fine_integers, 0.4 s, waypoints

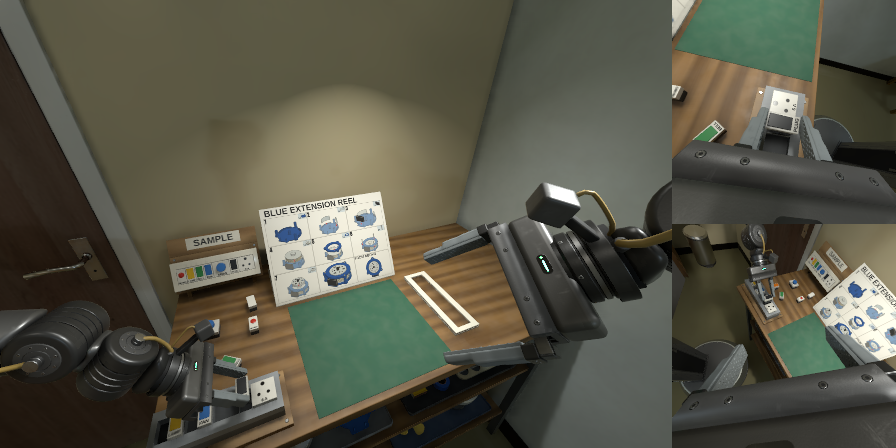R 378 -86 384, 21 73 -66, 91 10 40, 110. L 392 233 98, 32 -60 -73, -88 -47 0, 44. Base. Camera 140 13 613, 86 12 -49, 14 -99 0
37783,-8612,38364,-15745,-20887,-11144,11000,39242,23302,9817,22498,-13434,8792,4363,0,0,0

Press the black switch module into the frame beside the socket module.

37783,-8618,38363,-15744,-20887,-11149,11000,39218,23312,9300,22465,-13480,8824,3264,-9,0,-5
